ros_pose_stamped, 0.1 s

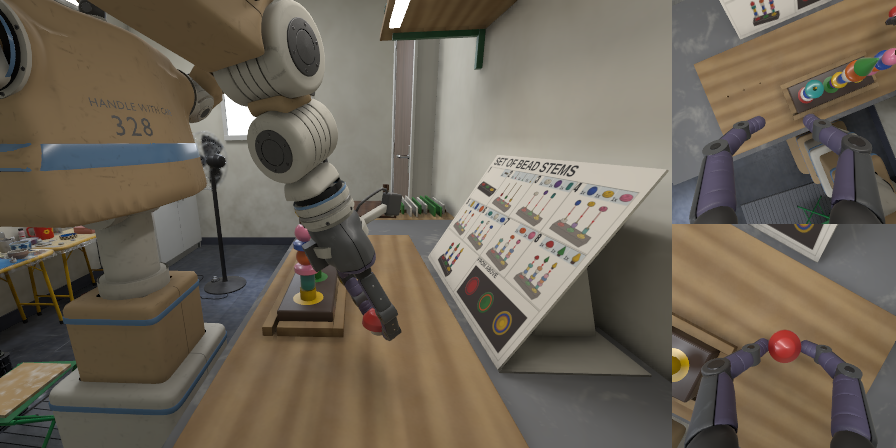R 490 -229 88, 35 18 -92, 44 -90 0, 33, tips 0 -24 146, 0 25 146. L 350 162 272, 37 -14 -92, -35 -94 0, 44, tips 0 31 146, 0 -30 147. Base. Camera 465 -577 300, -6 97 -25, 100 6 -2
right_pose: {position: {x: 0.4896, y: -0.2288, z: 0.0881}, orientation: {x: -0.954, y: -0.220, z: -0.196, w: 0.046}}
right_gripper: {position: 0.0331}
right_thumb: {thumb_x: 0.0000, thumb_y: -0.0242, thumb_z: 0.1457}
right_index: {index_x: 0.0000, index_y: 0.0255, index_z: 0.1462}
left_pose: {position: {x: 0.3499, y: 0.1620, z: 0.2723}, orientation: {x: 0.964, y: -0.173, z: 0.198, w: 0.037}}
left_gripper: {position: 0.0442}
left_thumb: {thumb_x: 0.0000, thumb_y: 0.0309, thumb_z: 0.1464}
left_index: {index_x: 0.0000, index_y: -0.0299, index_z: 0.1468}
base: {forward: 0.0000, left: 0.0000, turn_left: 0.000}

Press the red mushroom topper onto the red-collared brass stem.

right_pose: {position: {x: 0.4810, y: -0.2034, z: 0.1457}, orientation: {x: -0.947, y: -0.249, z: -0.194, w: 0.053}}
right_gripper: {position: 0.0184}
right_thumb: {thumb_x: 0.0000, thumb_y: -0.0055, thumb_z: 0.1385}
right_index: {index_x: 0.0000, index_y: -0.0043, index_z: 0.1343}
left_pose: {position: {x: 0.3500, y: 0.1620, z: 0.2723}, orientation: {x: 0.964, y: -0.174, z: 0.198, w: 0.036}}
left_gripper: {position: 0.0435}
left_index: {index_x: 0.0000, index_y: -0.0305, index_z: 0.1468}
base: {forward: 0.0001, left: 0.0001, turn_left: 0.000}
